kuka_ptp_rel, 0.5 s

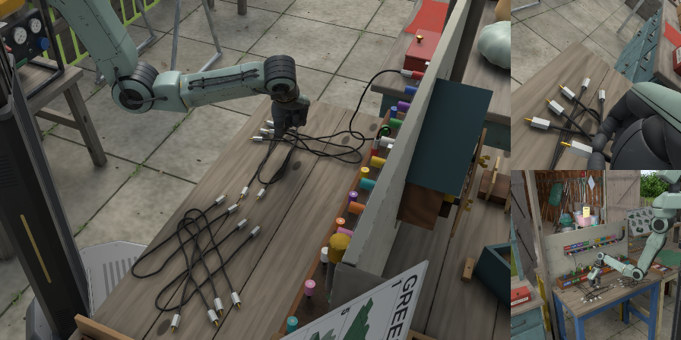R joints 23 15 92 27 -96 -65, 564 -109 65, -11 -10 -99, 67 73 -15, 0, tips 21 43 129, 25 62 131, 8 53 85, -13 49 75. Torso joints 767. Base. Camera 163 -1175 980, 21 70 -68, 96 -29 0

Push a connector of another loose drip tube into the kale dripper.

PTP_REL {A1 -10.16, A2 1.27, A3 1.51, A4 -18.70, A5 14.02, A6 11.63}
